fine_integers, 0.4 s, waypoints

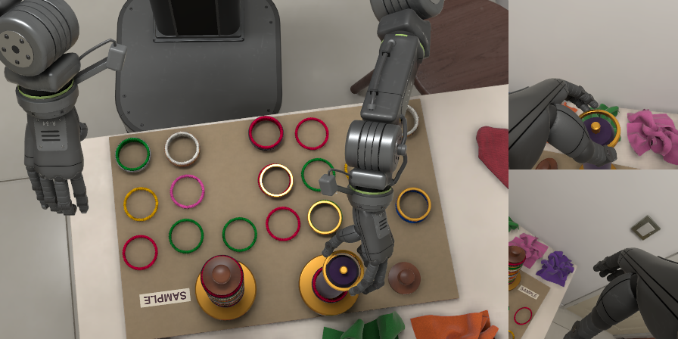R 563 -80 469, 0 0 -100, 100 0 0, 81, tips 13 -10 103, 18 89 104, 3 90 105, -11 90 102, -24 88 86. L 664 265 232, 41 -48 -78, -81 -59 -6, 56, tips 13 -6 105, 20 -74 106, 5 -75 105, -8 -35 50, -18 -34 45. Camera 802 122 1370, -25 1 -97, 2 100 1
56273,-8019,46851,-22217,-22212,39,8060,1252,-1034,10329,1776,8898,10427,330,8962,10528,-1056,8990,10218,-2367,8784,8576,66368,26493,23183,24351,-12701,9069,5590,1292,-579,10478,1996,-7384,10575,523,-7473,10501,-823,-3471,4968,-1798,-3371,4534

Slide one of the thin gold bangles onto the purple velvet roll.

56266,-8013,46856,-22228,-22211,21,8060,1252,-1034,10330,1776,8898,10428,330,8961,10529,-1056,8989,10218,-2367,8783,8577,66346,26535,10750,24347,-12708,9049,4108,1296,-1034,10481,2002,-7448,10577,523,-7102,10539,-829,-3483,4940,-1760,-3374,4565
